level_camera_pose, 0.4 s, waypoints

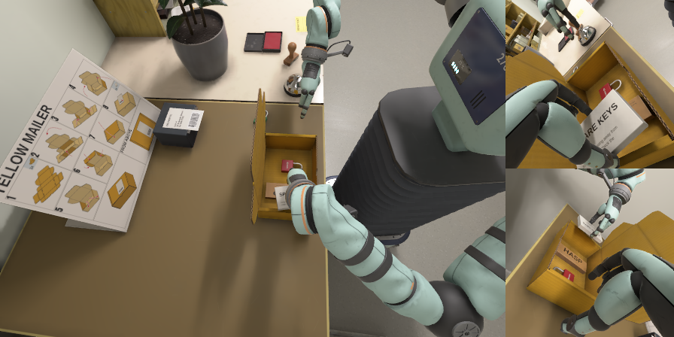R 109 549 451, -7 98 -19, -34 -20 -92, 40, tips 12 3 105, 12 75 105, 5 36 62. L 60 566 207, -7 100 -2, 12 -1 -99, 39, tips 11 1 104, 12 -63 105, 5 -38 52. Base. Camera 680, -6 90 44, 100 7 0
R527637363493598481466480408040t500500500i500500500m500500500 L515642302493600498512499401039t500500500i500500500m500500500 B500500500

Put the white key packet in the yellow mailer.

Rt500501500 L516642314493600500493500400024t501489501i501512498m500500501
